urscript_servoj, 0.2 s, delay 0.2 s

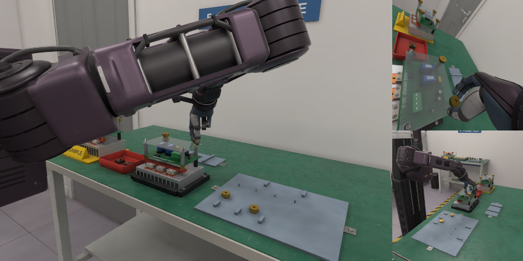R joints 117 41 -121 106 92 -39 23, 520 -77 125, -1 -1 -100, 74 68 -1, 25, tips 12 21 104, 20 58 105, 5 58 105, -8 34 52, -18 34 47. Torso joints 564. Base. Camera -59 -476 324, 80 55 -24, 57 -82 2
servoj([2.0345, 0.7180, -2.1059, 1.8563, 1.5990, -0.6754, 0.4089])
rq_move(175)
set_thumb([0.012, 0.021, 0.104])
set_index([0.020, 0.058, 0.105])
set_middle([0.005, 0.058, 0.105])
set_ring([-0.008, 0.034, 0.052])
set_little([-0.018, 0.034, 0.047])
set_torso([0.564])
set_base([0.000, 0.000, 0.0000])

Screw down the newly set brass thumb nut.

servoj([1.6772, 0.6784, -1.6403, 1.4565, 2.1345, -1.1501, -0.9006])
rq_move(202)
set_thumb([0.013, 0.026, 0.104])
set_index([0.020, 0.054, 0.105])
set_middle([0.005, 0.053, 0.105])
set_ring([-0.008, 0.034, 0.056])
set_little([-0.017, 0.033, 0.050])
set_base([0.000, 0.000, -0.0004])
